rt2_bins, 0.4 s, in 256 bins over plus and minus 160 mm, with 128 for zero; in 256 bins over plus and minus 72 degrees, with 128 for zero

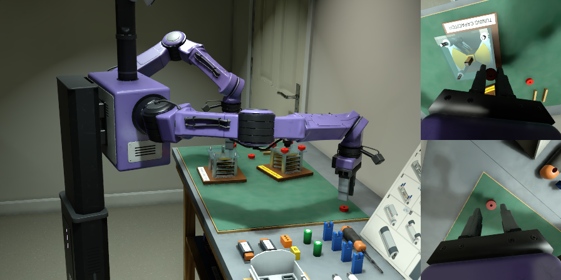R 564 -466 67, 0 0 -100, -85 -53 0, 42. L 400 -41 114, 0 0 -100, 58 82 1, 23. Base. Camera -423 -1548 673, 42 85 -30, 90 -44 2

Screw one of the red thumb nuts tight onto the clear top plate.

0 128 128 128 128 128 128 141 128 128 128 128 128 43 219 128 128 128
